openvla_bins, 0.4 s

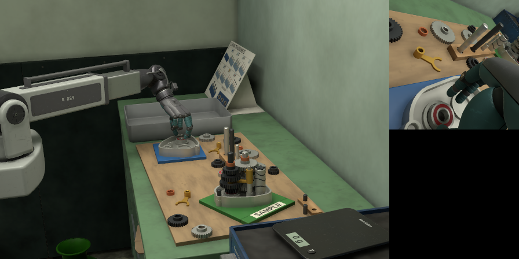R -47 15 1967, 4 95 30, 74 18 -65, 41, tips 15 19 122, 24 75 123, 6 75 122, -8 30 72, -18 31 66. Base. Camera 695, -4 -95 -31

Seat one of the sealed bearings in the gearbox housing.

128 129 129 130 127 129 93 128 132 128 128 124 128 128 125 128 128 128 131 128 128 131 128 128 128
